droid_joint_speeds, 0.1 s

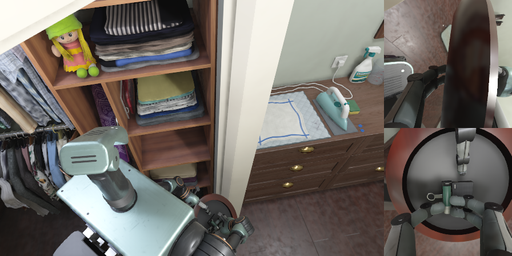R joints -2 -1 63 36 -70 -13, 337 -101 771, -7 56 -83, 100 0 -9, 8, tips 0 -14 129, 12 11 131, -12 11 131. L joints 10 -7 34 58 -56 60, 365 -21 766, 5 -79 -62, 11 -61 79, 9, tips 0 18 146, 12 -7 146, -12 -8 146. Torso joints 916. Camera -30 -309 2131, 47 40 -79, 59 -81 -6

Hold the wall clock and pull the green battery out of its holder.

[-0.15, 0.14, 0.51, 0.08, -0.32, 0.18, 1.00, 0.000, 0.000, 0.000, 0.000, 0.000, 0.000, 0.000, 0.000, 0.000, 0.00, 0.00, -0.01, 0.00, 0.00, 0.00, 1.00, 0.000, 0.000, 0.000, 0.000, 0.000, 0.000, 0.000, 0.000, 0.000, 0.000]
